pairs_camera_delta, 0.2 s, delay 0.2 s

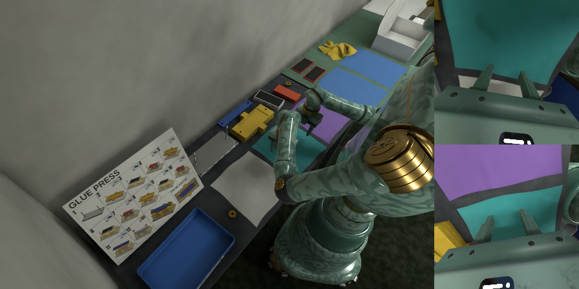R 398 -71 1235, 0 60 80, 71 57 -42, 55. L 268 38 1157, 1 61 79, 71 55 -43, 55. Base. Camera 992, 0 -60 -80

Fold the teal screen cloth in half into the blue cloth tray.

R: position x=+1 y=+20 z=+21 rotation rx=+0.0 ry=+0.0 rz=+0.0 | L: position x=-2 y=+14 z=+22 rotation rx=+0.1 ry=-0.2 rz=+0.0
